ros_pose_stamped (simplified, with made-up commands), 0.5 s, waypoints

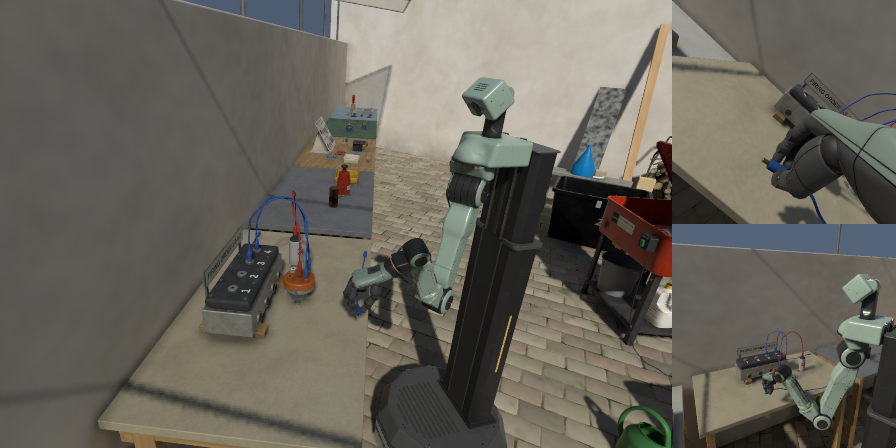R 504 137 117, 15 -12 -98, 94 -28 18, 10, tips 19 38 149, 31 67 150, 9 68 150, -13 50 70. Base. Camera 887 1122 870, -26 -88 -40, -96 27 4
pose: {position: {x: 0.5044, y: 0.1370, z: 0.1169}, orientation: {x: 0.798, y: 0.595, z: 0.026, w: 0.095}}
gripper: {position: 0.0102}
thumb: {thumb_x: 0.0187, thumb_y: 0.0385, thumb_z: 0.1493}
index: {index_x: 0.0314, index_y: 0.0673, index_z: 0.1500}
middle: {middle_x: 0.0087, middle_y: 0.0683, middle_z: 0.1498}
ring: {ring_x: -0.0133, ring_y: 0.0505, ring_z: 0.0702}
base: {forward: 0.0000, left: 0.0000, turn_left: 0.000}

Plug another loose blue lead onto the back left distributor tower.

pose: {position: {x: 0.5534, y: 0.1949, z: 0.2133}, orientation: {x: 0.748, y: 0.622, z: 0.064, w: 0.222}}
gripper: {position: 0.0000}
thumb: {thumb_x: 0.0216, thumb_y: 0.0606, thumb_z: 0.1422}
index: {index_x: 0.0293, index_y: 0.0573, index_z: 0.1460}
middle: {middle_x: 0.0075, middle_y: 0.0583, middle_z: 0.1448}
ring: {ring_x: -0.0133, ring_y: 0.0517, ring_z: 0.0677}
